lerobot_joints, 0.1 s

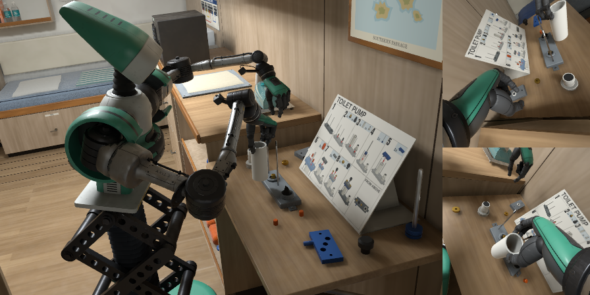R joints 77 22 -62 111 64 -80 24, 433 86 978, -5 2 -100, 56 83 -1, 46, tips 15 15 124, 24 76 125, 6 75 125, -10 42 56, -22 42 51. L joints 92 84 -77 96 114 -68 -42, 493 379 974, -1 0 -100, -64 77 0, 11, tips 15 -28 124, 15 -66 126, 6 -44 74, -10 -40 66, -22 -39 60. Torso joints 218. Base. Camera 492 -1128 1550, -13 90 -42, 99 10 -10
{"right_j1.pos": 76.8, "right_j2.pos": 22.0, "right_j3.pos": -61.8, "right_j4.pos": 111.1, "right_j5.pos": 63.7, "right_j6.pos": -80.2, "right_j7.pos": 24.4, "right_grip.pos": 47, "right_thumb_x.pos": 14.8, "right_thumb_y.pos": 14.9, "right_thumb_z.pos": 124.5, "right_index_x.pos": 23.6, "right_index_y.pos": 75.9, "right_index_z.pos": 125.2, "right_middle_x.pos": 6.4, "right_middle_y.pos": 75.0, "right_middle_z.pos": 125.1, "right_ring_x.pos": -9.7, "right_ring_y.pos": 42.4, "right_ring_z.pos": 55.8, "right_little_x.pos": -21.8, "right_little_y.pos": 41.8, "right_little_z.pos": 50.7, "left_j1.pos": 91.9, "left_j2.pos": 84.0, "left_j3.pos": -76.9, "left_j4.pos": 96.1, "left_j5.pos": 114.0, "left_j6.pos": -67.8, "left_j7.pos": -41.7, "left_grip.pos": 12, "left_thumb_x.pos": 15.4, "left_thumb_y.pos": -28.1, "left_thumb_z.pos": 124.2, "left_index_x.pos": 15.3, "left_index_y.pos": -65.6, "left_index_z.pos": 125.6, "left_middle_x.pos": 6.4, "left_middle_y.pos": -43.6, "left_middle_z.pos": 74.2, "left_ring_x.pos": -9.9, "left_ring_y.pos": -40.2, "left_ring_z.pos": 66.0, "left_little_x.pos": -21.5, "left_little_y.pos": -38.9, "left_little_z.pos": 59.8, "t1.pos": 218.3, "forward.pos": 0.0, "left.pos": 0.0, "turn_left.pos": 0.0}

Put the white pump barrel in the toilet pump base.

{"right_j1.pos": 77.7, "right_j2.pos": 15.1, "right_j3.pos": -64.0, "right_j4.pos": 102.0, "right_j5.pos": 60.7, "right_j6.pos": -77.4, "right_j7.pos": 23.1, "right_grip.pos": 32, "right_thumb_x.pos": 17.1, "right_thumb_y.pos": 35.8, "right_thumb_z.pos": 120.5, "right_index_x.pos": 22.7, "right_index_y.pos": 64.7, "right_index_z.pos": 123.2, "right_middle_x.pos": 6.3, "right_middle_y.pos": 65.7, "right_middle_z.pos": 122.9, "right_ring_x.pos": -9.9, "right_ring_y.pos": 41.9, "right_ring_z.pos": 56.3, "right_little_x.pos": -21.5, "right_little_y.pos": 41.8, "right_little_z.pos": 50.6, "left_j1.pos": 91.9, "left_j2.pos": 84.0, "left_j3.pos": -76.9, "left_j4.pos": 96.2, "left_j5.pos": 114.1, "left_j6.pos": -67.8, "left_j7.pos": -41.7, "left_grip.pos": 12, "left_thumb_x.pos": 15.3, "left_thumb_y.pos": -28.0, "left_thumb_z.pos": 124.2, "left_index_x.pos": 15.7, "left_index_y.pos": -65.3, "left_index_z.pos": 125.5, "left_middle_x.pos": 6.3, "left_middle_y.pos": -43.7, "left_middle_z.pos": 74.4, "left_ring_x.pos": -10.0, "left_ring_y.pos": -40.3, "left_ring_z.pos": 65.4, "left_little_x.pos": -21.3, "left_little_y.pos": -38.8, "left_little_z.pos": 59.8, "t1.pos": 218.3, "forward.pos": 0.0, "left.pos": -0.1, "turn_left.pos": 0.0}
